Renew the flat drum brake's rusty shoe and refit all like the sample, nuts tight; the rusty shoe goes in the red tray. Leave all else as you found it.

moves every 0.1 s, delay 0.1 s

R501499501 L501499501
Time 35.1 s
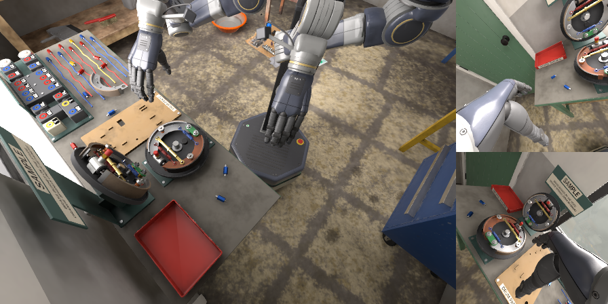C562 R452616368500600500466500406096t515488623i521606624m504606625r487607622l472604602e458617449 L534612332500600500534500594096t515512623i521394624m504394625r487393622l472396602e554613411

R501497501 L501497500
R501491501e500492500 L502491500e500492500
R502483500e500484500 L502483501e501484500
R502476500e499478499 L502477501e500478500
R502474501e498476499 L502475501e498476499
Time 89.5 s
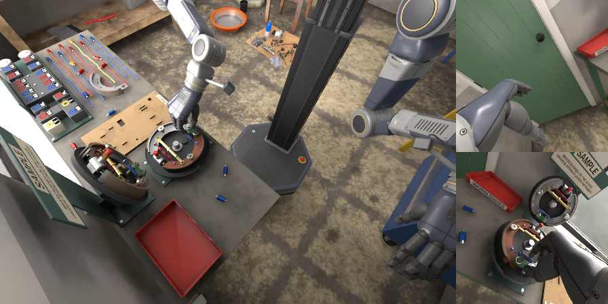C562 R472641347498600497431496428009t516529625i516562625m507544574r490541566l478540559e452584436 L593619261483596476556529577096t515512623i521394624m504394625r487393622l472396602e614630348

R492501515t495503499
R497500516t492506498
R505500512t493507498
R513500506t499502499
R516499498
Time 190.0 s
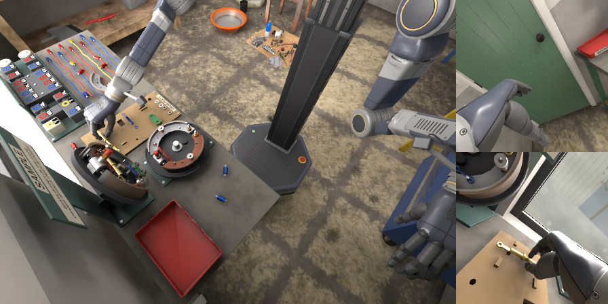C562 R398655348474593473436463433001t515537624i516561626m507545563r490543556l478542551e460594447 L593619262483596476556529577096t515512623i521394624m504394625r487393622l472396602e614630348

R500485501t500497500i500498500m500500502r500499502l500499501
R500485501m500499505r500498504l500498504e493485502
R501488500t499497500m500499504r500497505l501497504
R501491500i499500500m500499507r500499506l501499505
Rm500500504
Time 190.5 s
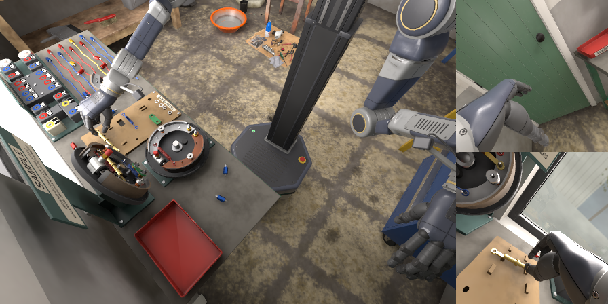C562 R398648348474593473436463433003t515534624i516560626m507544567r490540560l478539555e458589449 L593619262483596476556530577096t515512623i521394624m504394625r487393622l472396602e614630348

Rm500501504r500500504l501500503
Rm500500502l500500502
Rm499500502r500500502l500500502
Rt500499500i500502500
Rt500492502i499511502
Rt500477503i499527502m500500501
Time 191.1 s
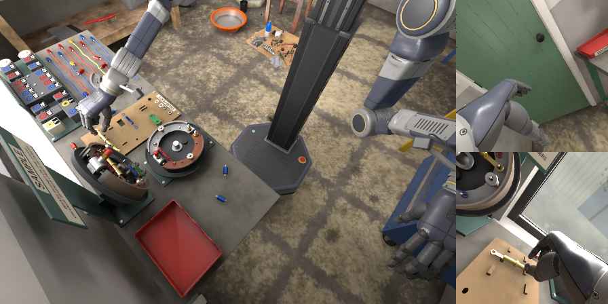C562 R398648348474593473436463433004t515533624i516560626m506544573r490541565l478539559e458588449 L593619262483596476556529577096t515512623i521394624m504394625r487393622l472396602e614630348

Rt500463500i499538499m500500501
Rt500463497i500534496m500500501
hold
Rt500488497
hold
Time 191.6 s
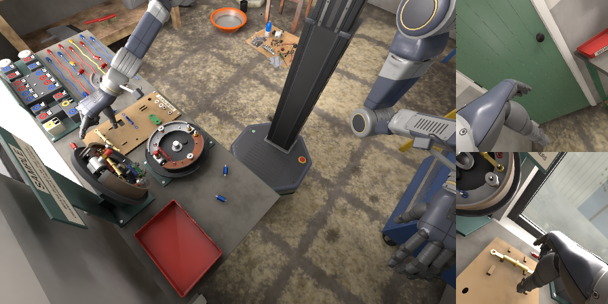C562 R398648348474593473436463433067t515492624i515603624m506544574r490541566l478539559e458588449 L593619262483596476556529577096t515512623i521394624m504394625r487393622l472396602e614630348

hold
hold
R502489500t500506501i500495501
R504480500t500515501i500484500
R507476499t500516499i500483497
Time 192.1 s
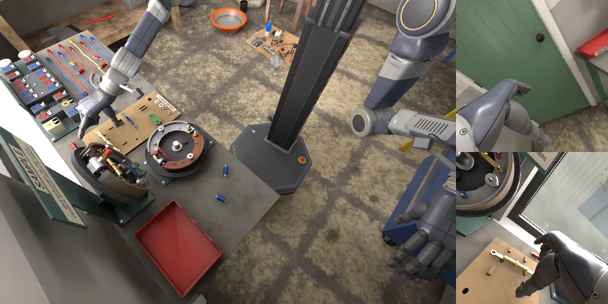C562 R398646348474593473436463433070t515489623i515604624m506544574r490541566l478539559e457587449 L593619262483596476556529577096t515512623i521394624m504394625r487393622l472396602e614630348

R510477497t500513494i500486492
R513479496t500511487i501487483
R516482494t501511485i501489487
R519485493t501511488i501490491
R521488493t502513494i502491498e499500499
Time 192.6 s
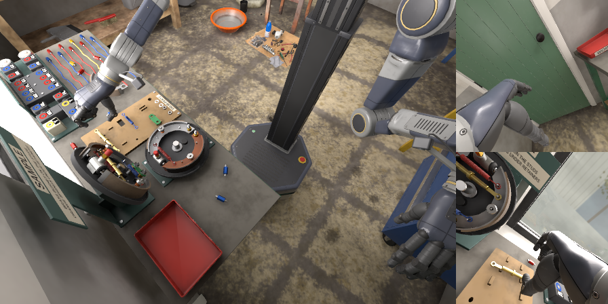C562 R404635346474593473436463433033t515512613i516577610m506544574r490541566l478539559e456583452 L593619262483596476556529577096t515512623i521394624m504394625r487393622l472396602e614630348

R522491492i501488500
R523494492t501511499i501488500
R524496492i501495500
R524498492i501496500
R524499491t500505500
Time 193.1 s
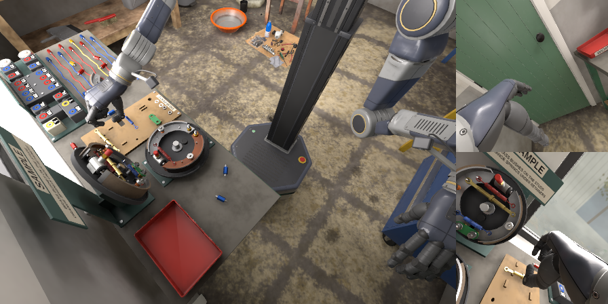C562 R416631342474593473436463433010t517528607i518563608m506544574r490541566l478539559e457586451 L593619262483596476556529577096t515512623i521394624m504394625r487393622l472396602e614630348

R524499491t500496500i501496499e501508493
R523499492t501499500i500499500
R523500492i500498499
R524500492t500505498i500496498m500500499r500500499l501500499
R524500492t500503500i499500500m500500501r500499501l501500500
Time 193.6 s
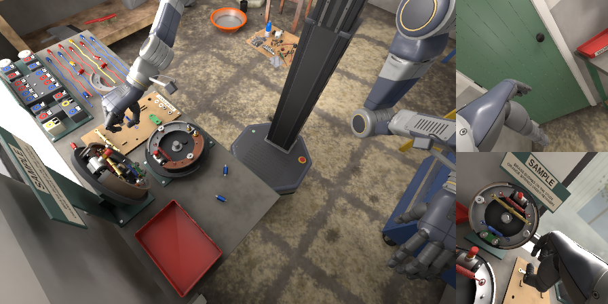C562 R428631337474593473436462433008t518529607i519560608m506544574r490541566l478539559e459591448 L593619262483596476556529577096t515512623i521394624m504394625r487393622l472396602e614630348

R523501492t500503499i500498499m500500499r500499500e501507490
R523503492t500501501i500502501m500500501r500500501
R523505492
R523507492
R521510493
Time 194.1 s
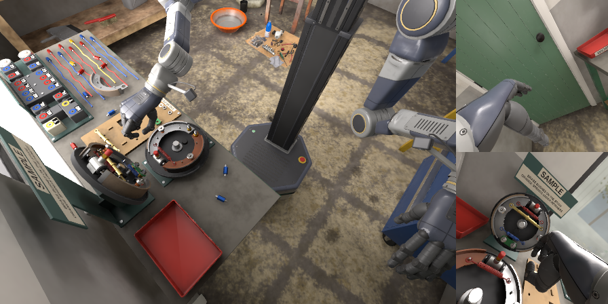C562 R441632332474593473436463433003t518533606i519559607m506544574r490540566l479539559e461597443 L593619262483596476556529577096t515512623i521394624m504394625r487393622l472396602e614630348

R519513494e505510490
R516516495
R513519496
R509519498
R504517499
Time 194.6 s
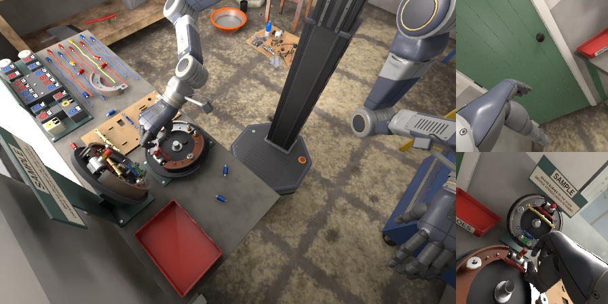C562 R450640329474593473436463433004t518533607i519560608m506544574r490540566l479539559e464604438 L593619262483596476556529577096t515512623i521394624m504394625r487393622l472396602e614630348

R502513500
R501510501
R501507501
R501506501
hold
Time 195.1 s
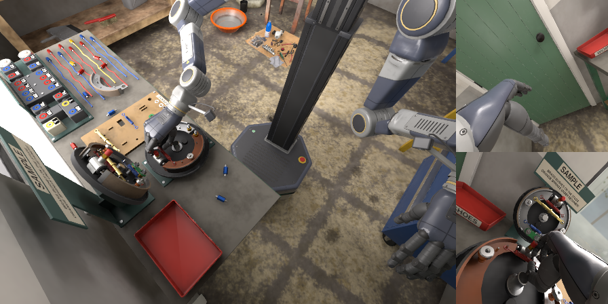C562 R451647329474593473436463433003t517534606i519560608m506544574r490540566l479539559e467607438 L593619262483596476556529577096t515512623i521394624m504394625r487393622l472396602e614630348

R501501500
hold
hold
Ri499501500
Rt501499500
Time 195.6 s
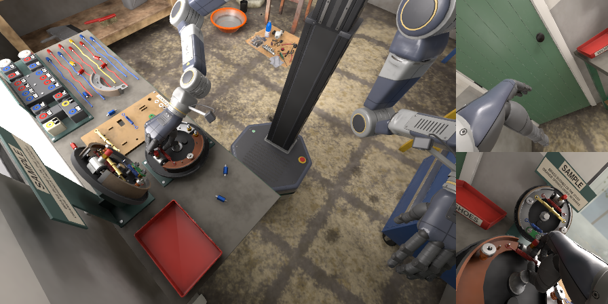C562 R451648329474593473436463433004t517533606i518561608m506544574r490540566l479539559e468607438 L593619262483596476556529577096t515512623i521394624m504394625r487393622l472396602e614630348

hold
hold
hold
R500499500
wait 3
Rt500505500i500495500
hold
hold
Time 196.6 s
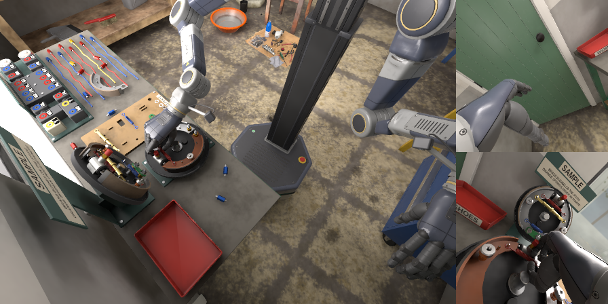C562 R451648328474593473436463433002t517535606i518559608m506544574r490540566l479539559e468607438 L593619262483596476556529577096t515512623i521394624m504394625r487393622l472396602e614630348

Rt501498500i501495500
Ri500499499
Rt501501498i501497498m500500499r500500499
Rt501506497i501496497m500500497r500500497l500500497
Rt500504498i500498499
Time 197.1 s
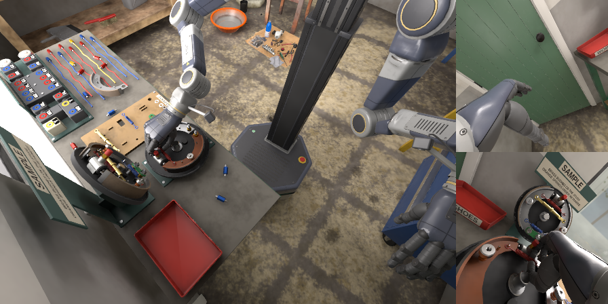C562 R451648328474593473436463433000t517535606i519556607m506544574r490540566l479539559e468607438 L593619262483596476556529577096t515512623i521394624m504394625r487393622l472396602e614630348

Ri500497499m500500497r500500497
Rm500500497r500500497l500500498
R501497500t501503499m500500497r500500497l500500498e496496498
R501492500m500500497r500500497l500501498
R501489501
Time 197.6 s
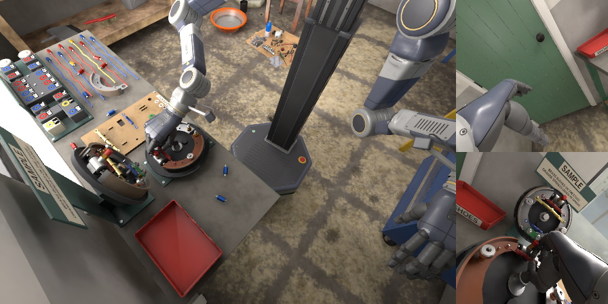C562 R451648328474593473436463433000t517535606i519556608m506544569r490540561l479540555e467607438 L593619262483596476556529577096t515512623i521394624m504394625r487393622l472396602e614630348

R500488501m500500497r500501498l500501498
R500488501i501496498
R500487501m500501498
R498485502r499501499
R495481503
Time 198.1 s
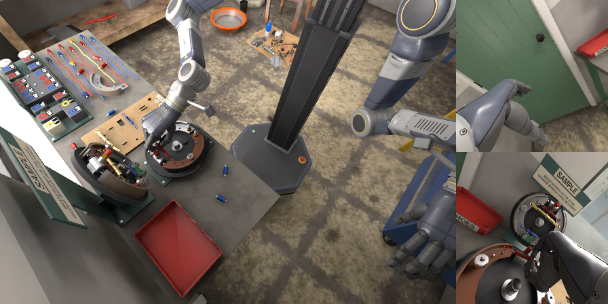C562 R451641328474593473436463433000t518535606i519555608m506544565r490541559l478541553e465605438 L593619262483596476556529577096t515512623i521394624m504394625r487393622l472396602e614630348

R487479508e490485506
R477480514e489480514
R466484519e491479521
R458489523e494479525
R453494525e496478526
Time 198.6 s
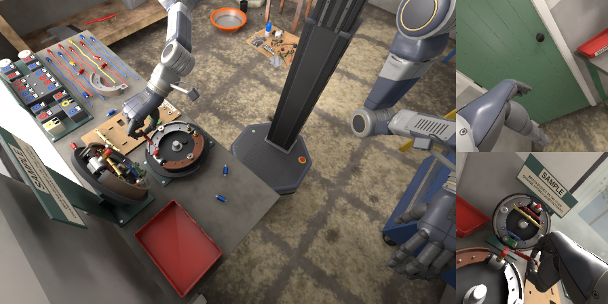C562 R436631336474593473436463433000t518535606i519555608m506545565r490542558l478541553e460594447 L593619262483596476556529577096t515512623i521394624m504394625r487393622l472396602e614630348

R452498526e497477523
R453503526
R454510525
R459520523t500504499
R467531519t500505498i500495497m500500499r500501499
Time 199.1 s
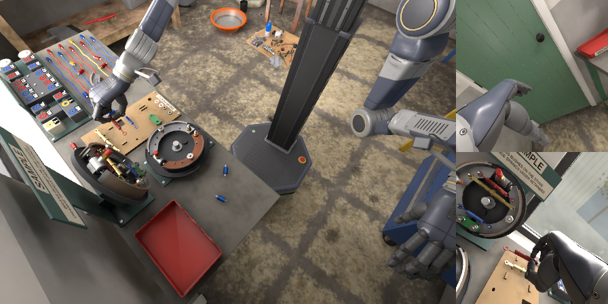C562 R412634348474593473436463433000t518535606i519555608m506545565r490542558l478541553e459586455 L593619262483596476556530577096t515512623i521394624m504394625r487393622l472396602e614630348

R478536513i501495497l500501499
R489536507t500506497i501494496m500500498r500501498e505516493
R496530503t501507497i502493496l500501499e506517493
R499522501t501504498i501495497
R501515500t500503499i500496498
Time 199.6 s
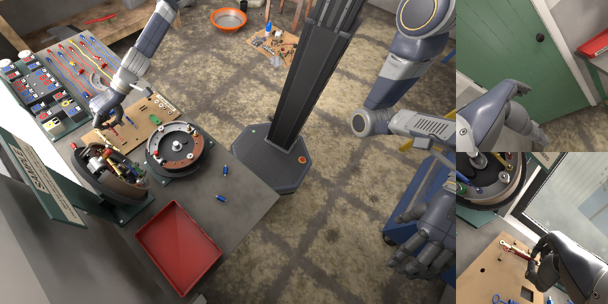C562 R403653352474593473436463433000t518536606i519555608m506545563r490543556l478542551e462593454 L593619262483596476556529577096t515512623i521394624m504394625r487393622l472396602e614630348

R501511500i500496498m500500501r500500501l501499501
R501509501m500500502
R501507501
R501505501
R501502500
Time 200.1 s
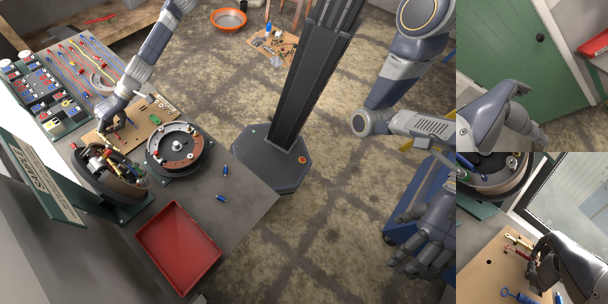C562 R404658353474593473436463433000t517535607i519555608m506545565r490543557l478541552e464597452 L593619262483596476556529577096t515512623i521394624m504394625r487393622l472396602e614630348

hold
hold
Rt500502499i500497498
Rt500501500i500499500
Rt500499500i500501500
Rt500498500i500502500
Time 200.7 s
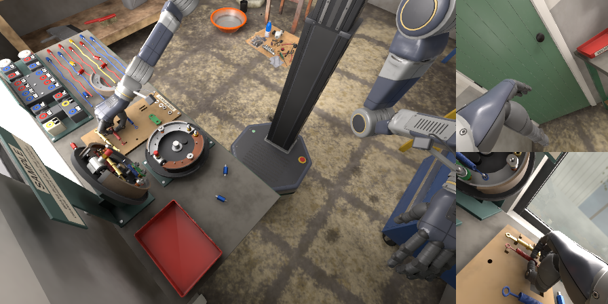C562 R404659352474593473436463433000t517535607i519555608m506545565r490543557l479541552e464597452 L593619262483596476556529577096t515512623i521394624m504394625r487393622l472396602e614630348

Rt500496501i500504500
Rt500495500i499505500
Rt500493500i499509500m500499504r500500502l500498502
Rt500496499m500500506r500497504l501498503
Rt500496500m500500506r500497504l500499506
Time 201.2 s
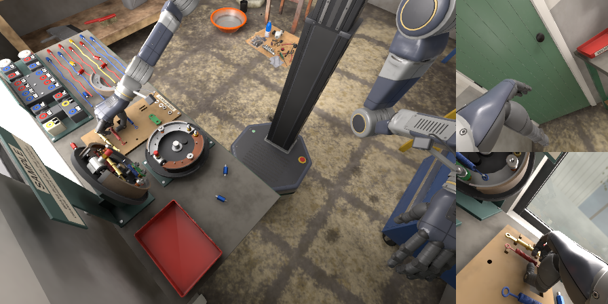C562 R403658352474593473436463433009t517529606i518563608m506544567r490542559l478540553e464597452 L593619262483596476556529577096t515512623i521394624m504394625r487393622l472396602e614630348

Rm500500505r500499503l500500504
Rm500499504r500500502l500500503
Rt500497501r500500502l500500502
R501499501r500500502
R501493501r500500502l501500501
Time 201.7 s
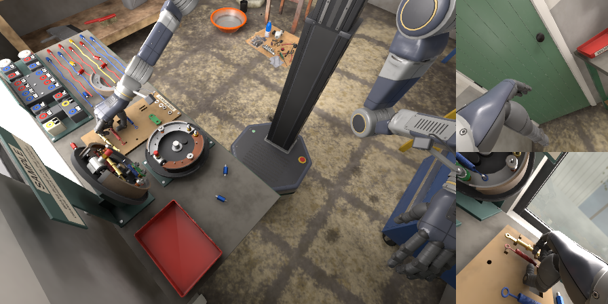C562 R403658352474593473436463433012t517528606i518566608m506543574r490540563l478539559e464597452 L593619262483596476556529577096t515512623i521394624m504394625r487393622l472396602e614630348

R501485501r500500502
R504475499t500501500
R508468497
R517465493
R527466489501500499500e494487503
